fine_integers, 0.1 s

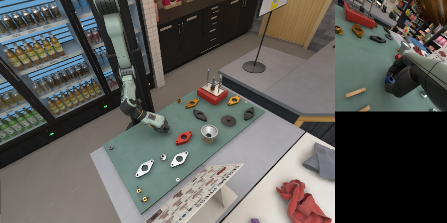R 522 107 876, 1 11 -99, 45 89 10, 21, tips 19 36 148, 31 76 150, 8 77 149, -14 51 68. Base. Camera 1157 55 1685, -68 12 -72, 27 96 -10
52204,10721,87563,-7193,-30357,-1665,2114,1930,3637,14820,3124,7615,14975,840,7706,14916,-1357,5084,6773,0,0,0

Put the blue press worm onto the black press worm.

52207,10721,88354,-7194,-30358,-1667,653,2024,4313,14646,3028,7275,14886,834,7514,14844,-1354,5095,6727,8,0,-1
